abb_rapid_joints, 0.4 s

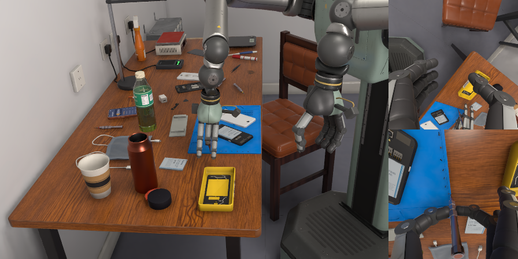R joints 105 16 -119 90 -67 9 106, 572 -99 54, 7 -5 -100, 54 84 0, 5, tips 0 -13 129, 23 81 144, 0 10 131, -23 81 144. L joints 139 55 -126 125 -76 15 -26, 472 292 216, 18 0 -98, 98 -2 18, 52, tips 0 36 145, 23 -34 146, 0 -34 146, -23 -34 146. Torso joints 629. Base. Camera 1056 971 770, -33 -80 -49, -90 42 -8
T_ROB_R: MoveAbsJ [105.3,16.4,-118.9,90.5,-66.9,9.3,105.7], vmax, fine, tool0;
T_ROB_R: g_MoveTo 4.9;
T_ROB_R: Set_thumb [0.0,-12.7,129.0];
T_ROB_R: Set_index [23.0,81.0,144.3];
T_ROB_R: Set_middle [0.0,9.9,130.9];
T_ROB_R: Set_ring [-23.0,81.0,144.3];
T_ROB_L: MoveAbsJ [139.2,55.3,-126.1,125.3,-75.6,15.1,-25.7], vmax, fine, tool0;
T_ROB_L: g_MoveTo 52.5;
T_ROB_L: Set_thumb [0.0,35.9,145.2];
T_ROB_L: Set_index [23.0,-34.2,146.4];
T_ROB_L: Set_middle [0.0,-34.3,146.5];
T_ROB_L: Set_ring [-23.0,-34.5,146.2];
Set_torso [628.6];
Set_base [0.0,0.0,0.0];

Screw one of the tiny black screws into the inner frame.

T_ROB_R: MoveAbsJ [106.4,18.2,-118.6,91.9,-67.6,9.6,105.2], vmax, fine, tool0;
T_ROB_R: g_MoveTo 0.0;
T_ROB_R: Set_thumb [0.0,9.1,110.0];
T_ROB_R: Set_index [23.0,81.5,143.9];
T_ROB_R: Set_middle [0.0,-23.2,101.7];
T_ROB_R: Set_ring [-23.0,81.5,143.9];
T_ROB_L: g_MoveTo 52.3;
T_ROB_L: Set_thumb [0.0,36.0,145.1];
T_ROB_L: Set_index [23.0,-34.3,146.3];
T_ROB_L: Set_middle [0.0,-34.0,146.6];
T_ROB_L: Set_ring [-23.0,-34.3,146.7];
Set_base [0.1,0.0,0.0];
